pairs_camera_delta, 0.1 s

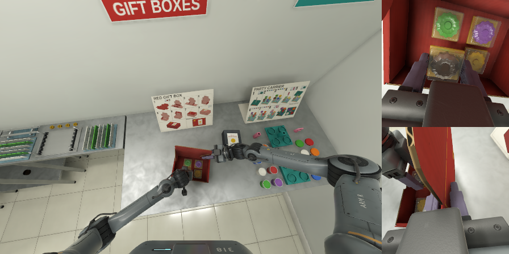R 83 172 770, -85 21 49, 1 -91 40, 19. L -30 291 824, 9 18 98, 99 8 -11, 57. Base. Head 0 66. Camera 1807, 0 -41 -91

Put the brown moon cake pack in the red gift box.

R: position x=+0 y=+0 z=+0 rotation rx=+0.0 ry=+0.0 rz=+0.1 grip=-1 | L: position x=-1 y=+17 z=+37 rotation rx=-3.5 ry=-3.4 rz=+2.1 grip=-4 | base forward=+0 left=+0 turn_left=+0.0
